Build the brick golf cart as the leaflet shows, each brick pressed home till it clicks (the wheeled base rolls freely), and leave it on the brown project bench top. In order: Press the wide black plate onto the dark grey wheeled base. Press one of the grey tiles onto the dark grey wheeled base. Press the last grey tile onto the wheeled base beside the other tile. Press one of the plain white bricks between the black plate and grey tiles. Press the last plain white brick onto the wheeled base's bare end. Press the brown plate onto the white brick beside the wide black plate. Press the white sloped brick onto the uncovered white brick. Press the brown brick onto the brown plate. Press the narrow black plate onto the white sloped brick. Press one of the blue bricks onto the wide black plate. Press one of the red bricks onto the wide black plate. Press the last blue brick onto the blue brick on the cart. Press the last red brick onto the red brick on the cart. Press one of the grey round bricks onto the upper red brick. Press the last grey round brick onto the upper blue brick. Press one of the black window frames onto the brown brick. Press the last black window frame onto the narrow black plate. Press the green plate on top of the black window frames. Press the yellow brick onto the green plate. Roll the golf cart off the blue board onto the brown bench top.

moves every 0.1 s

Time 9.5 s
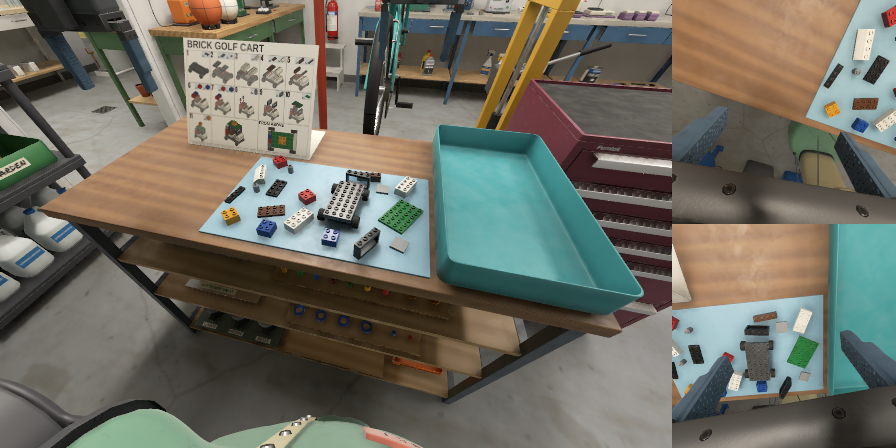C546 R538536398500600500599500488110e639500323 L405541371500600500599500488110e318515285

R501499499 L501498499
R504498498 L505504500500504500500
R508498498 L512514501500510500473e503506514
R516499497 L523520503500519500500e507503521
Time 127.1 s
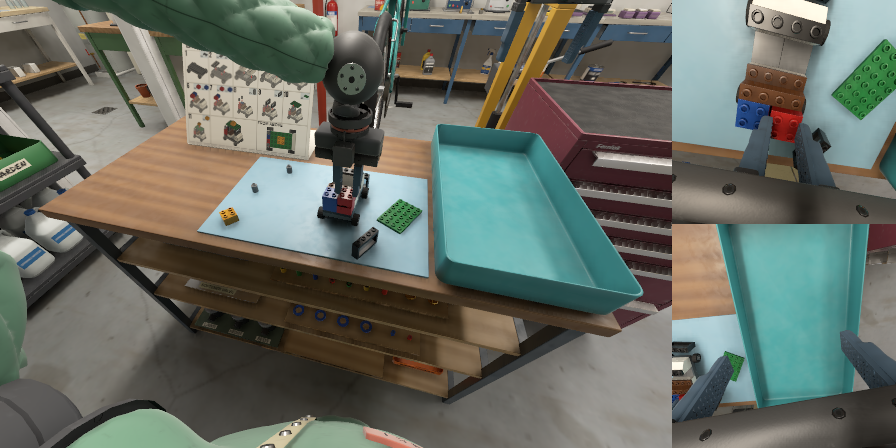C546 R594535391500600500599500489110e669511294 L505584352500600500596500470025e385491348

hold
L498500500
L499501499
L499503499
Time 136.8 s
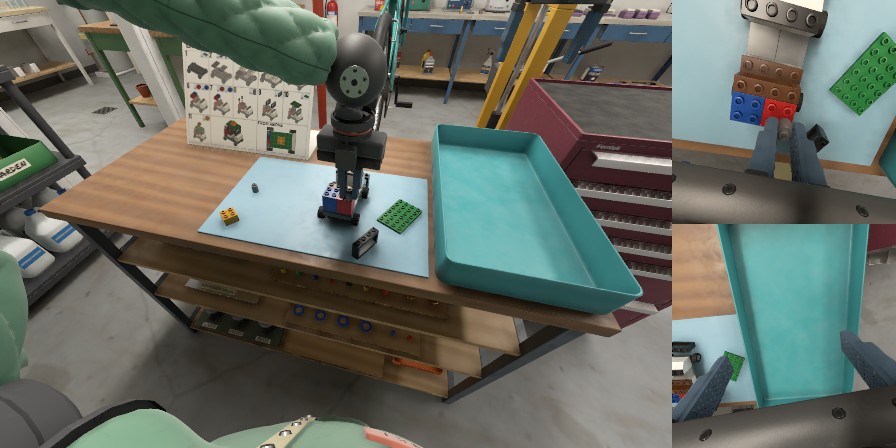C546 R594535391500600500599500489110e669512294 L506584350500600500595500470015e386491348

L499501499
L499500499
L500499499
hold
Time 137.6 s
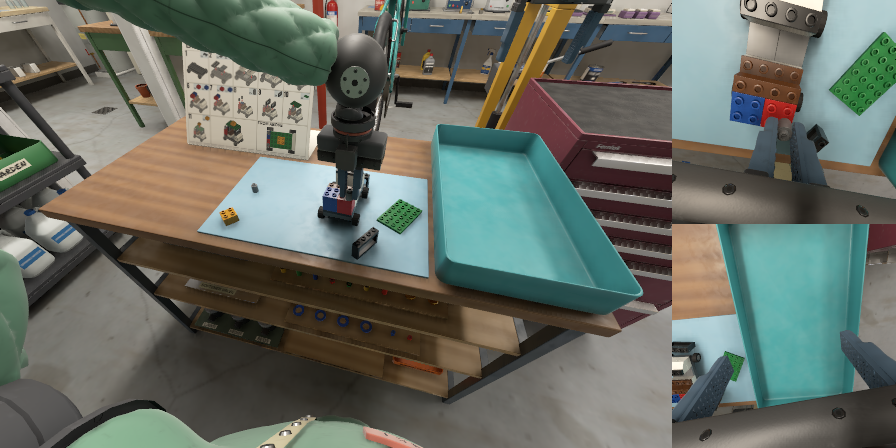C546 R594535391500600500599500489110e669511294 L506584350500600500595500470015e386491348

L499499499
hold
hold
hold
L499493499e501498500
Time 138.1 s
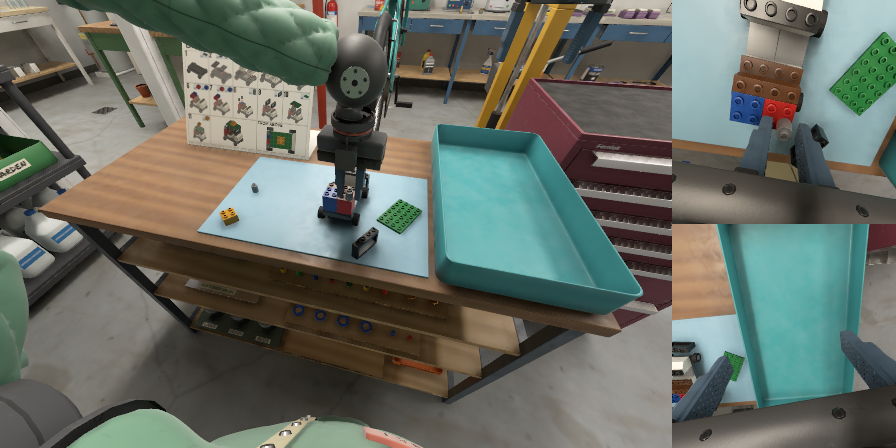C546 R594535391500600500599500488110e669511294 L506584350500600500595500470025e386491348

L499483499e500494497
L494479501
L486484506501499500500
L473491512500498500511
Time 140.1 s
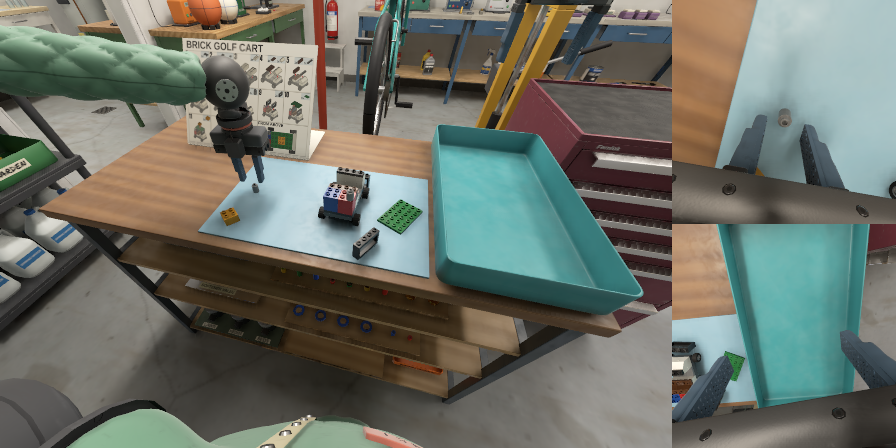C546 R594536391500600500599500489110e669512294 L448596380500600500599500488036e338515322

hold
L500509499
L500518499
L500516499
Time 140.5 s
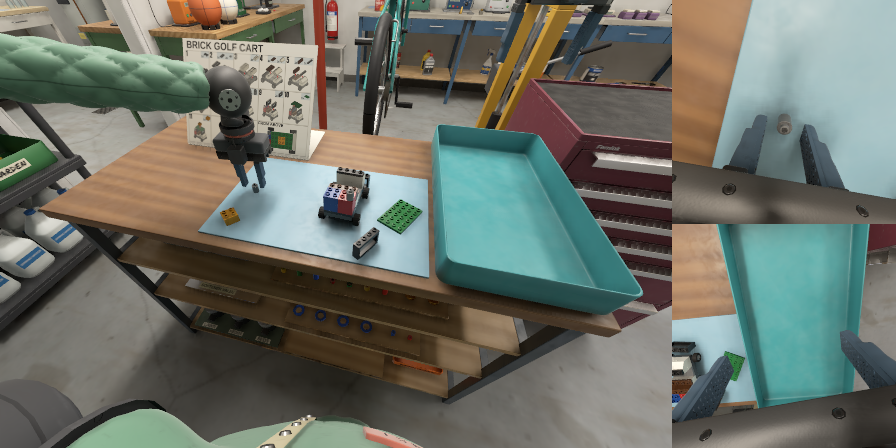C546 R594536391500600500599500488110e669512294 L448602381500600500599500488036e339517323

L500510499500500500465
Le504499505
hold
hold
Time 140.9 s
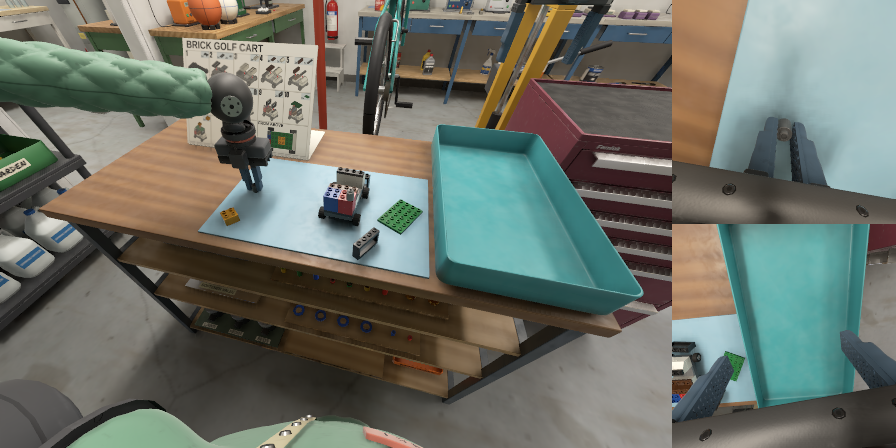C546 R594536391500600500599500489110e669512294 L448603380500600500599500488015e339517324

hold
hold
L500498499
L500493499
L502487498
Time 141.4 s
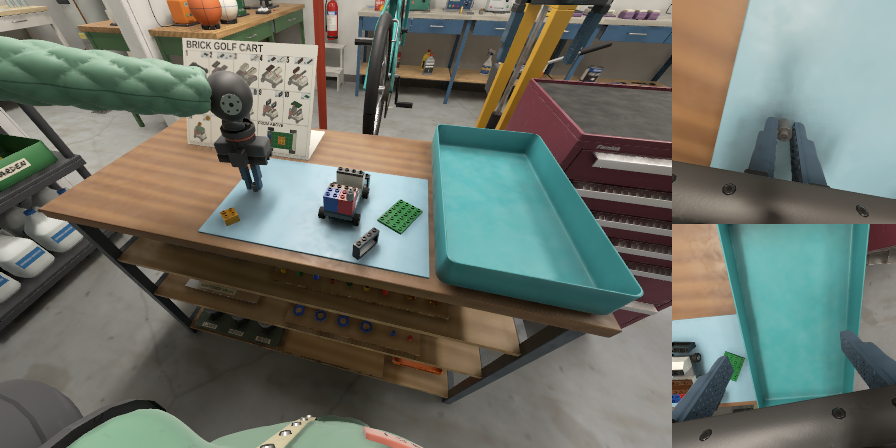C546 R594536391500600500599500489110e669512294 L448602380500600500599500488015e339517324

L509478494500501500500
L518472488500502500500
L531470482500503500500e520480513
L543470476500505500500e529476520
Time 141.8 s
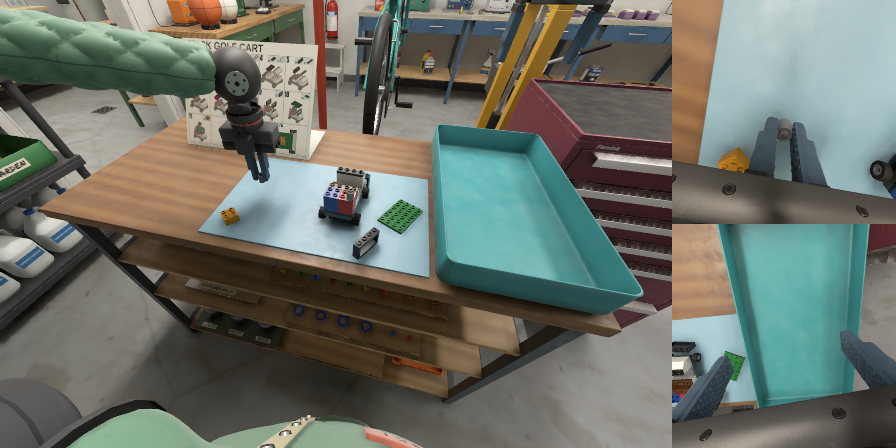C546 R594535391500600500599500489110e670512294 L458591375500600500599500485015e343511325

L549471473500506500500e534474523
L548475473500505500500e535475522
L547477473499505499500e537477521
L547480472499505499500e539479522
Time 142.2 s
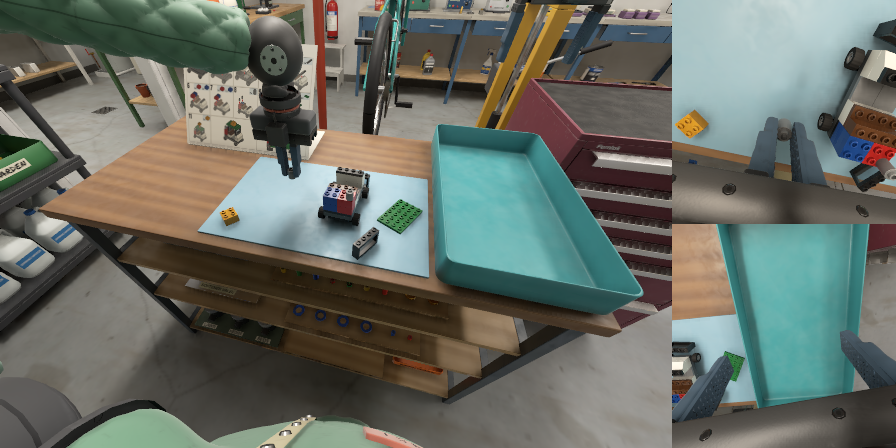C546 R594536391500600500599500489110e669512294 L476581365500600500597501478015e357499333

L544489473500505499500e538484522
L542498475500505500500e540488524
L531504481500504500500e532495520
L519505488e521500515
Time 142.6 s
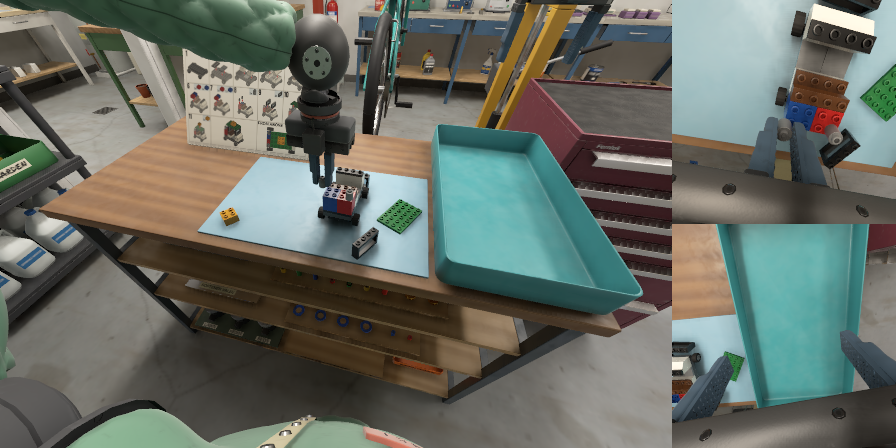C546 R594536391500600500599500488110e669512294 L494580354499600500596501471015e372492341

L507506494e510504509
L501506498e505504506
Le503506505
L499500499
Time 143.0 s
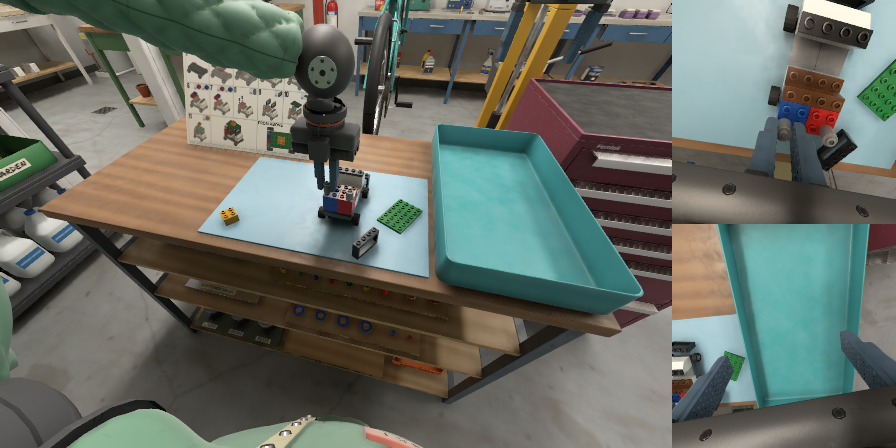C546 R594535391500600500599500489110e669511294 L495582354500600500596500471015e374492342

hold
hold
hold
hold
L498499499
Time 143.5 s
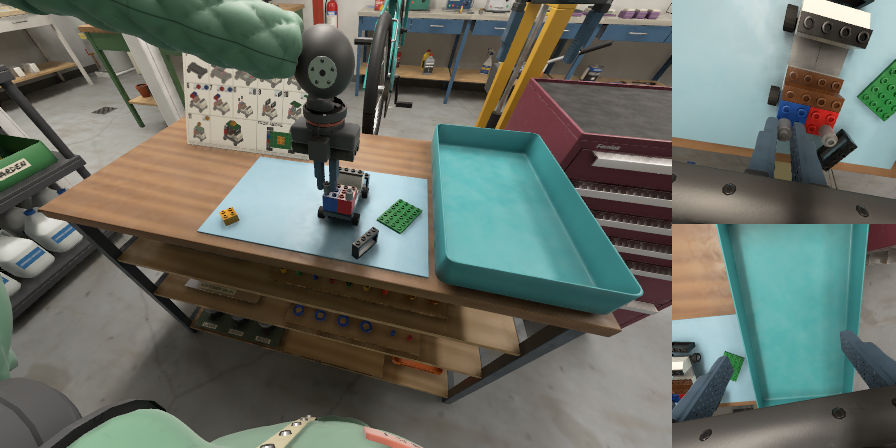C546 R594535391500600500599500488110e669512294 L495582354500600500596500471015e374492343

L498499499
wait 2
L499499499
L499500499
L499503499
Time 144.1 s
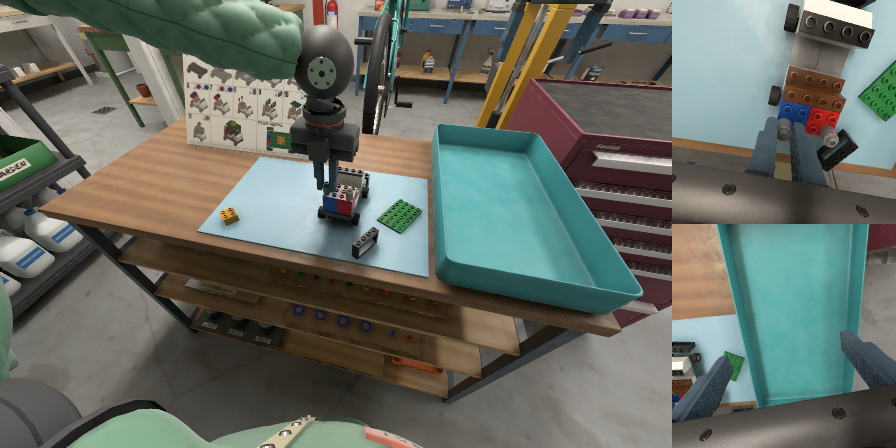C546 R594535391500600500599500489110e669512294 L495583354500600500596500471015e374493343

L499506499
L499506499
L499504499
L499501499
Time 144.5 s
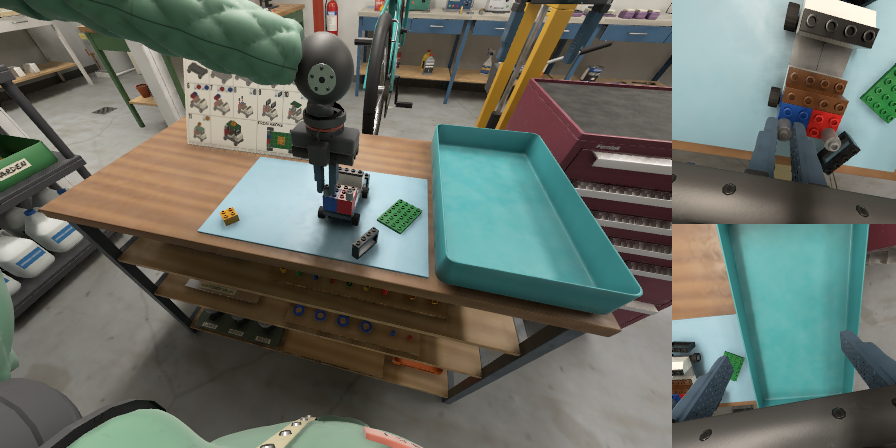C546 R594535391500600500599500488110e669512294 L495584354500600500596501471015e374494343

L499500499
L499499500
hold
hold
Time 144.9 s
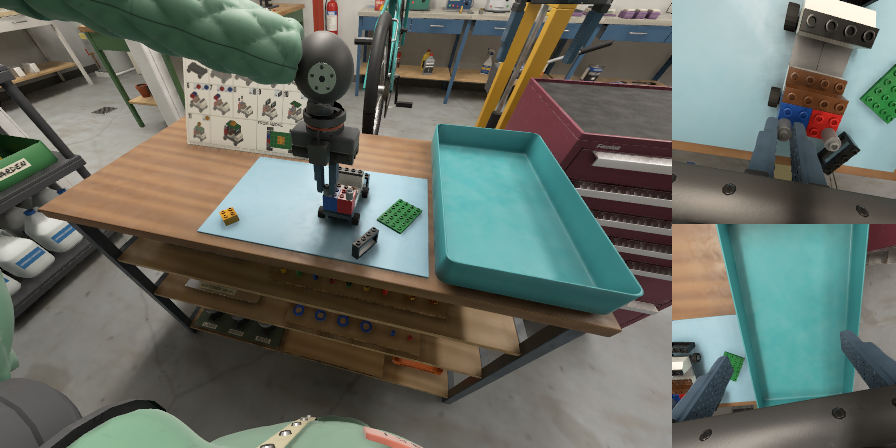C546 R594535391500600500599500489110e669512294 L495584354500600500596500471015e374494343

hold
L498499498500501500510
hold
L499499499
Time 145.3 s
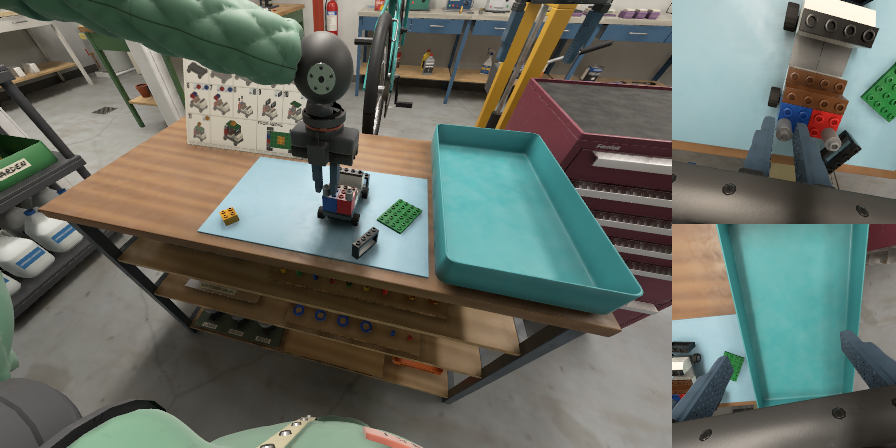C546 R594535391500600500599500489110e669511294 L495584353500600500595500470025e374494343

hold
L499492500
L499479499e499493496
L502475504e502492497
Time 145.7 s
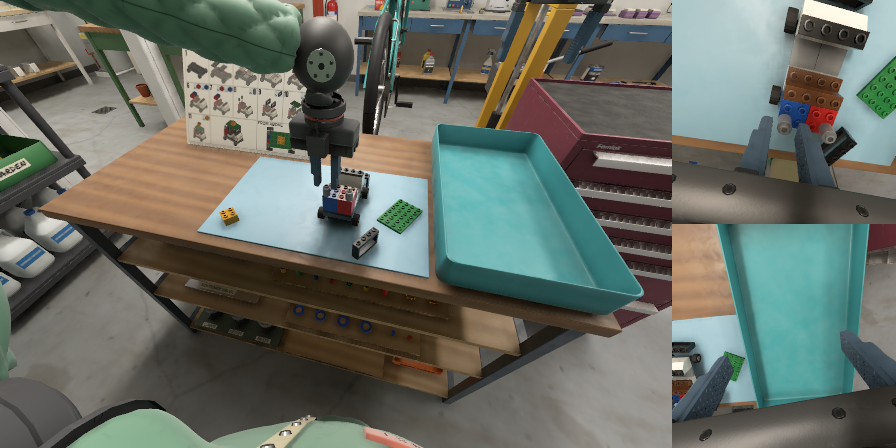C547 R594535391500600500599500489110e669511294 L495580354499600500595501470025e374492342

L508481514e509498505
L516490529500502500540e519503514
L525495545500503500540e529506521
L529503552500503500540e535511526
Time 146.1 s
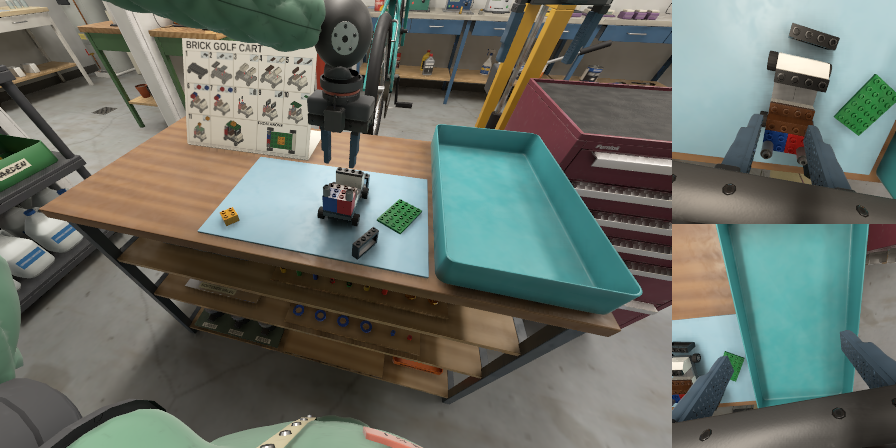C546 R594535391500600500599500488110e669512294 L503575369499600500594500467054e381491346

L529511553500503499540e538516528
L523518543500503499500e532518525
L515523529
L508522515
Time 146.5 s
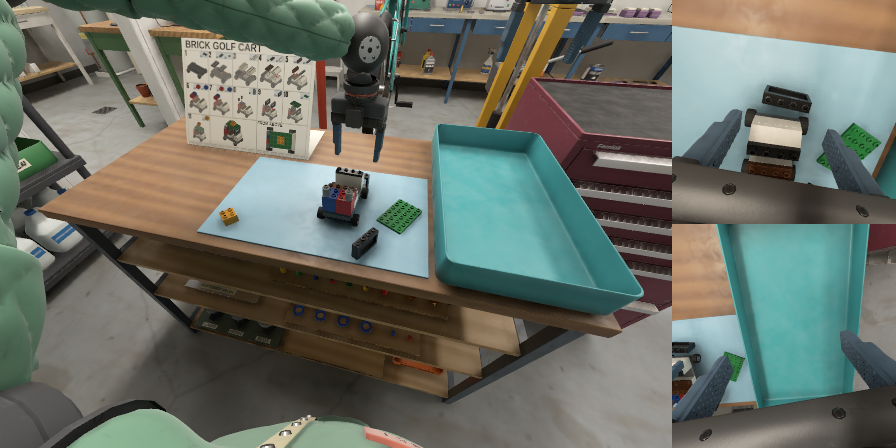C547 R594536390500600500599500489110e668511293 L512584385500600499593500464083e392497354

L502519506
L500515500
L499514499501501500500
L499509499
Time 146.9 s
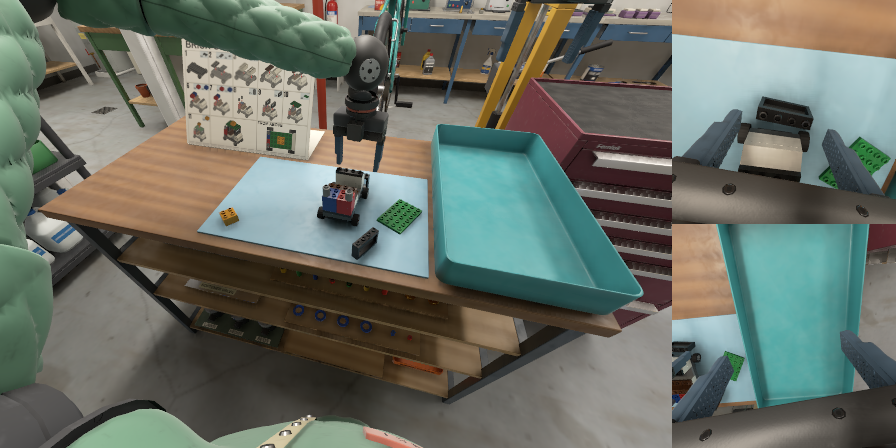C547 R594535390500600500599500489110e669511294 L513591386500600500593500463083e394501357

hold
hold
L499499499
hold
L499505499e505504504
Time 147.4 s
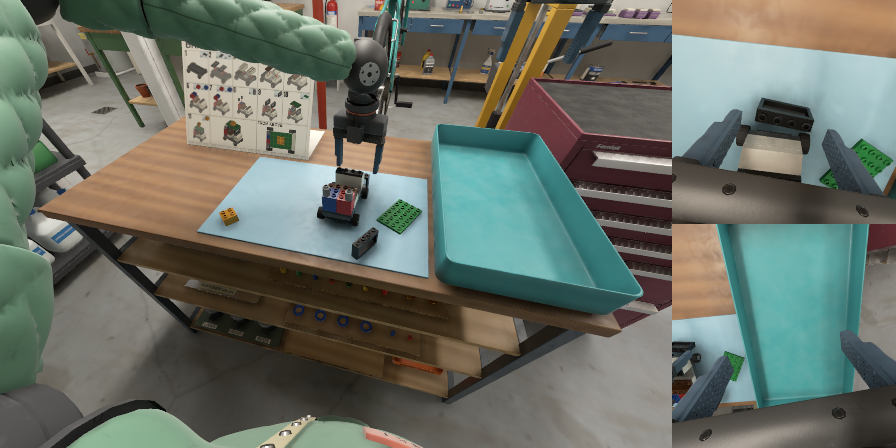C547 R594535390500600500599500489110e669511294 L513592386500600500593500463083e394501357

L499516499e507509507
L499519499e506513508
L499514500e505512507
L499507499
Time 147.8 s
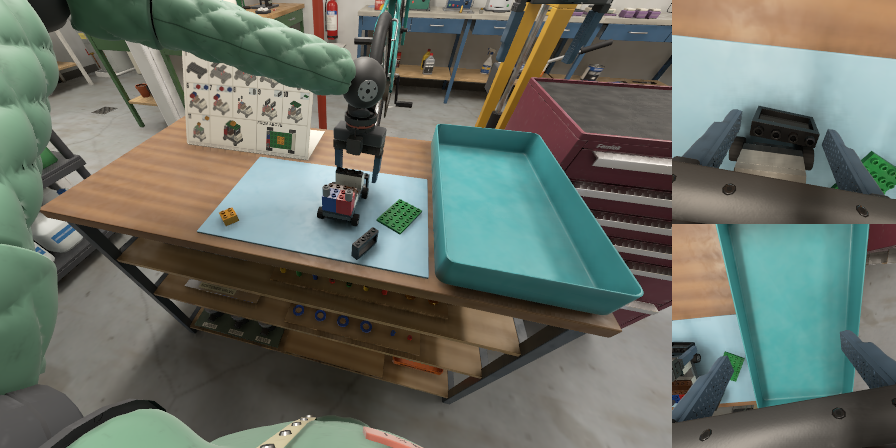C547 R594536390500600500599500488110e669511293 L513599386500600500593500463083e396504359

hold
hold
hold
L499499500500500500460
L499499500500500500460
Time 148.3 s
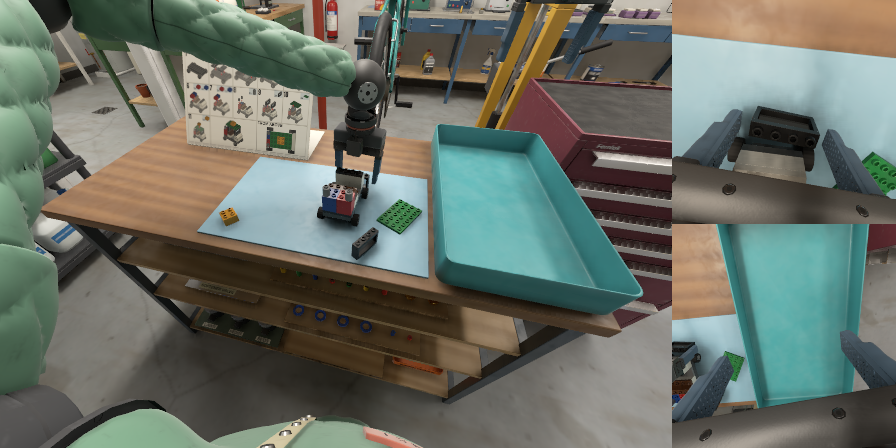C546 R594535390500600500599500489110e669511294 L513599386500600500593500463083e396504359

L499499499500500500460
L499498499500500500460
L499498499500500500460
L499498499500500499490
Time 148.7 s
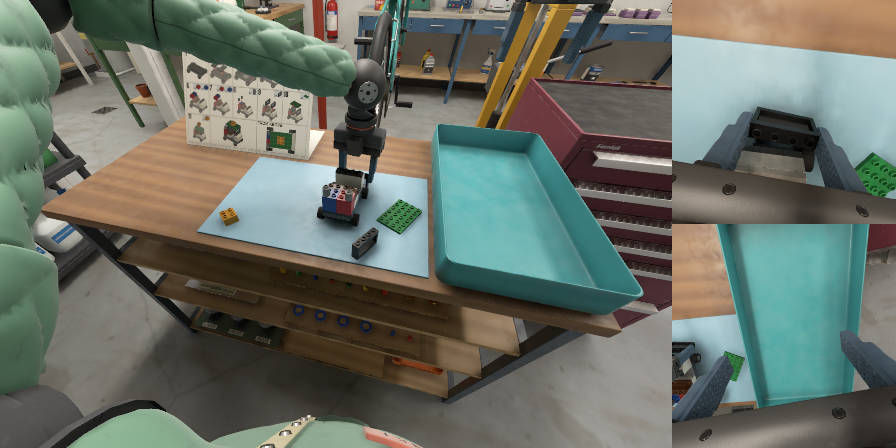C547 R594536390500600500599500489110e669511293 L513599386499600500593500463063e396504359

L499492499500500499490
L499479499500500500490
L499470499e501490496
L499467499e501488495
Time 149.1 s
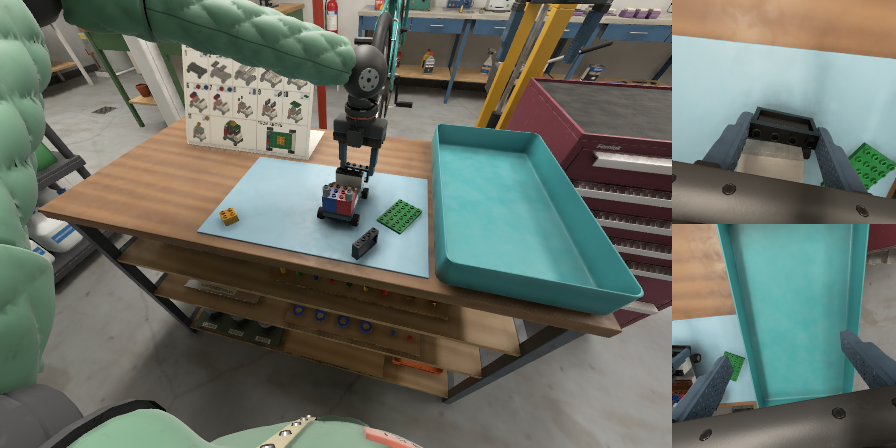C547 R594536390500600500599500489110e669511293 L513592386500600500593500463063e395501357

L499467499
L499467499
L497471495
L494476487500499500500
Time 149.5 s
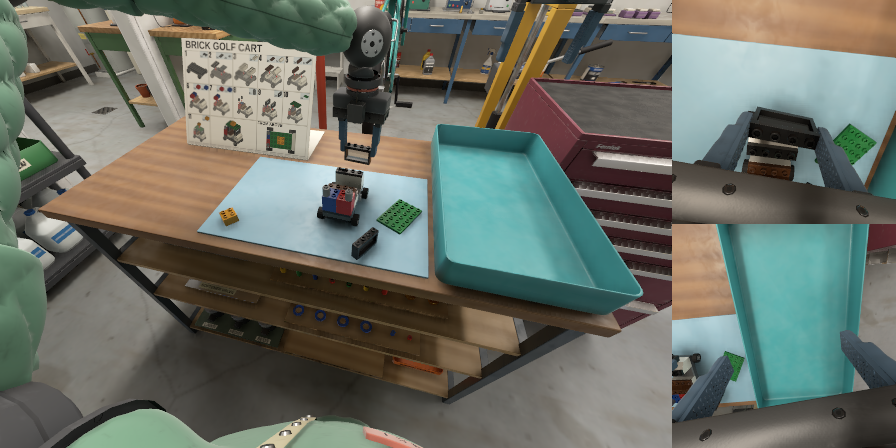C547 R594536390500600500599500489110e669511294 L513579385500600500593500463063e393496354

L490484475500498500500e492491492
L485489462500497500500e486490489
L482494455500496500500e483493488
L482499455500496500500e484497490
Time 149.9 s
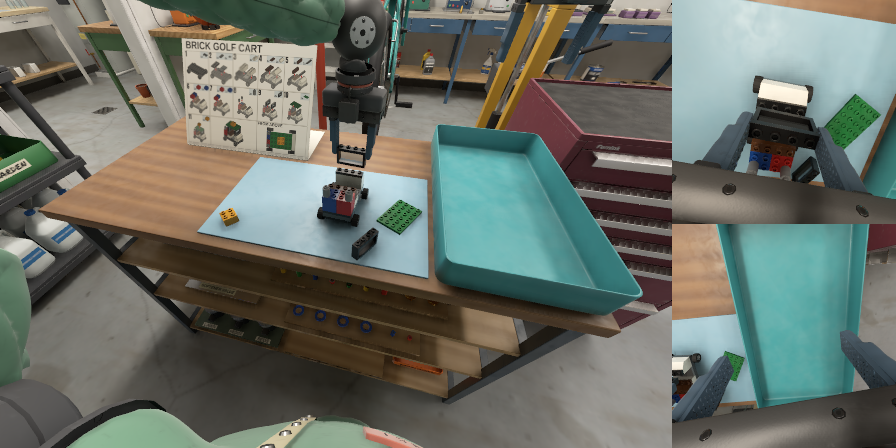C546 R594536390500600500599500489110e669512294 L507575371500600500595500467063e386491348

L485502462500497500500e487500493
L489505474499498500500e493503498
L494507485
L497507494
